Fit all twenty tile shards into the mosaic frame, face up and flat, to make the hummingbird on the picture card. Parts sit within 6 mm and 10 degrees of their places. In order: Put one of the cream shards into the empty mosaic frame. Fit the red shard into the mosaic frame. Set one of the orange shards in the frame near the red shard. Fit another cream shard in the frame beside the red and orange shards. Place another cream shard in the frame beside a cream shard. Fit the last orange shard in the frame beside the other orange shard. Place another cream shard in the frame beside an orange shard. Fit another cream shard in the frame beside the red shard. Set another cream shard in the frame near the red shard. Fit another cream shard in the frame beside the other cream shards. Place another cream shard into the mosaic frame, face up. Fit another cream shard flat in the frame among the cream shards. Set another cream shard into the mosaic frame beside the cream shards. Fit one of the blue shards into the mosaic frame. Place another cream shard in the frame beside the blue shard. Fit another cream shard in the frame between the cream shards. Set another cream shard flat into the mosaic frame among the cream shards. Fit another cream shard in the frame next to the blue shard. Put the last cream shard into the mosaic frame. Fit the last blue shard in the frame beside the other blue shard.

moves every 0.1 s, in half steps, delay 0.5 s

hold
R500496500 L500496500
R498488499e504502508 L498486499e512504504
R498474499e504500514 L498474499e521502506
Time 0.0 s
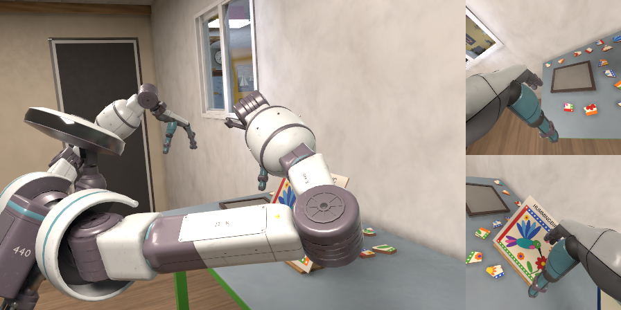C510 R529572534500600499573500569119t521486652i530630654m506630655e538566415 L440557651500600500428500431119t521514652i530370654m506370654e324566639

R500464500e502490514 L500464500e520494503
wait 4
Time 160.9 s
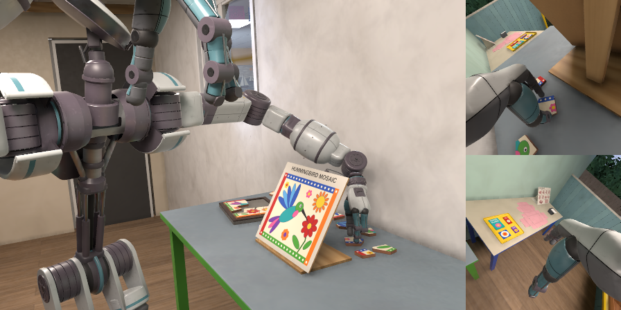C510 R484503352500600500575500434119t521486652i530630654m506630655e370507340 L595631563490599499496500600025t521474653i522411655m509446593e518520633

Lt500496501i501505500
Lt500495500i501506500
Lt500494500i501506500
L500504500t500494500i500506500
Lt500495500i500506500
Lt500495500i500502500
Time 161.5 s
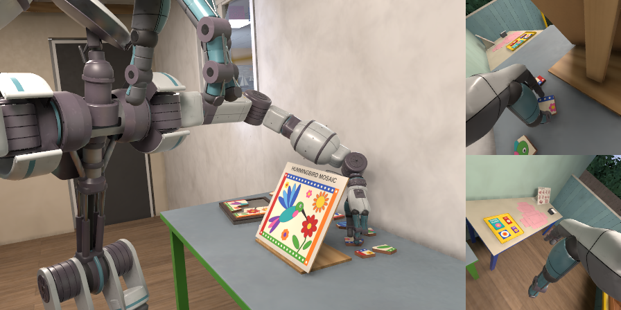C510 R484503352500600500575500434119t521486652i530630654m506630655e370507340 L595631563490599499496500600025t521474653i522411655m509446593e518520633

Lt500496499i501506499
Lt501488497i502513496m500500497
Lt501482495i503520494m500501496
Lt501479495i503522494
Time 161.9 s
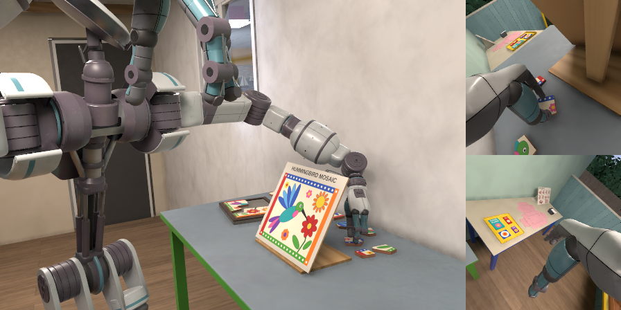C510 R483503352500600500575500434119t521486652i530630654m506630655e370507340 L595631563490599499496500600018t521470654i523416656m509446593e518520633

L500502502i503522494m500500496
L500494502m500500496
L500482502m500500496
L500472500m500500496
L500468498
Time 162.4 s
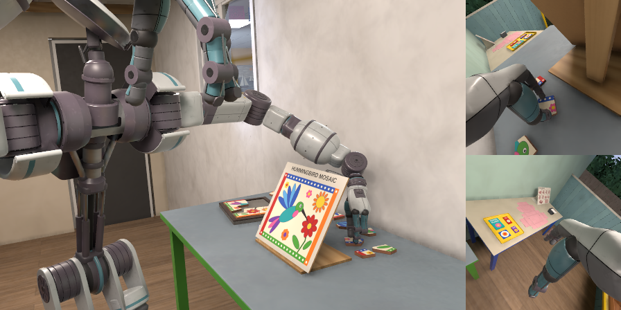C510 R483503352500600500575500434119t521486652i530630654m506630655e370507340 L595631563490599499496500600018t521470654i523417655m509446589e518520633

L500472500m500500496
L500480500
Lm500499497
hold
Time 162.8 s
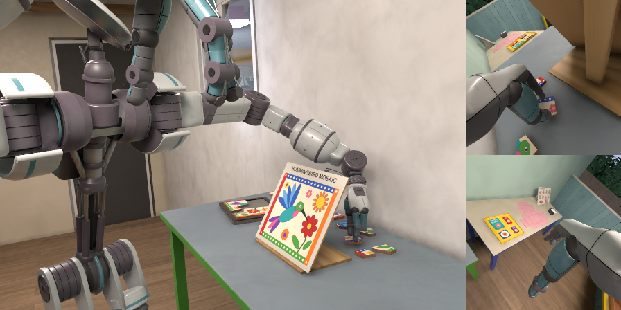C510 R484503352500600500575500434119t521486652i530630654m506630655e370507340 L595629564490599499496500600018t521470654i523417655m509446585e517520634

hold
hold
L498488508500496500500
L496476519500490500500
